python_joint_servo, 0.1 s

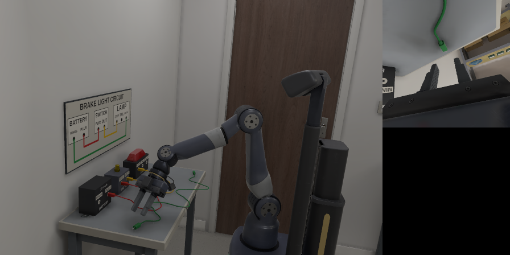R joints -20 21 91 45 46 -74, 491 282 914, 24 63 -74, -93 36 1, 36. Torso joints 332. Base. Camera 100 1249 1461, 22 -95 -22, -97 -24 7
arm.servo_j([-0.357, 0.374, 1.593, 0.781, 0.806, -1.298])
arm.gripper.move(0.036)
torso.move(0.332)
base.move(0.000, 0.000, 0.000)

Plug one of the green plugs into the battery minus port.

arm.servo_j([-0.345, 0.394, 1.574, 0.797, 0.852, -1.356])
